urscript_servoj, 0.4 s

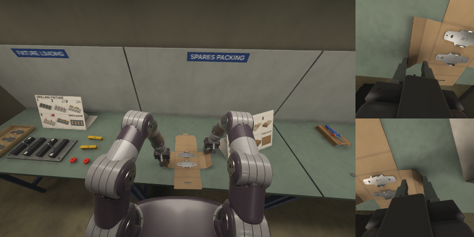R joints 7 45 26 82 14 28 -18, 486 -213 927, 0 12 -99, -1 -99 -12, 41. L joints -12 32 37 95 23 16 -11, 404 90 926, -1 -11 -99, -2 -99 11, 40. Torso joints 818. Base. Camera 25 1 1698, 72 1 -70, 1 -100 0
servoj([0.1179, 0.7804, 0.4496, 1.4383, 0.2449, 0.4952, -0.3216]) # right
rq_move(144) # right
servoj([-0.2125, 0.5607, 0.6457, 1.6604, 0.4016, 0.2808, -0.1901]) # left
rq_move(147) # left
set_torso([0.818])
set_base([0.000, 0.000, 0.0000])

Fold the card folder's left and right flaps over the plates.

servoj([0.0717, 0.7667, 0.4500, 1.4522, 0.2407, 0.4925, -0.2701]) # right
rq_move(147) # right
servoj([-0.2637, 0.5716, 0.6135, 1.6613, 0.3675, 0.2935, -0.1070]) # left
rq_move(150) # left
set_base([0.000, 0.000, -0.0002])
